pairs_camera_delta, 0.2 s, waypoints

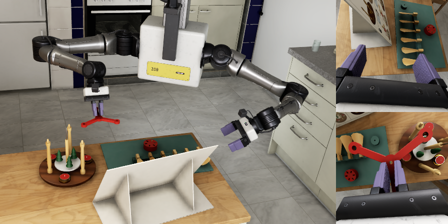R -282 3 1689, 9 100 1, -94 9 -32, 13. L 239 106 1649, -87 47 13, -17 -54 82, 94. Base. Camera 1101, 9 -86 -50

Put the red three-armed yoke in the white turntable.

R: position x=-43 y=-10 z=-34 rotation rx=-0.8 ry=+5.3 rz=+2.9 grip=-6 | L: position x=+0 y=+0 z=+0 | base forward=+0 left=+0 turn_left=+0.0
